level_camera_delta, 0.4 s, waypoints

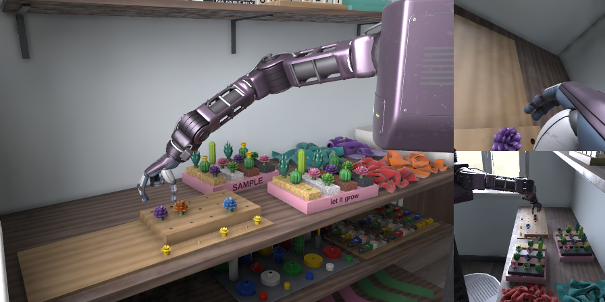R -176 349 871, 1 100 -1, -100 1 10, 59, tips 12 3 104, 20 74 105, 5 75 105, -8 34 55, -18 33 50. Base. Camera 1227, -1 26 97, 100 2 0

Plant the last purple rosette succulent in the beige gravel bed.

R500536499500500500459t500516500i500484500m500484500r500499499l501500499 B500500500
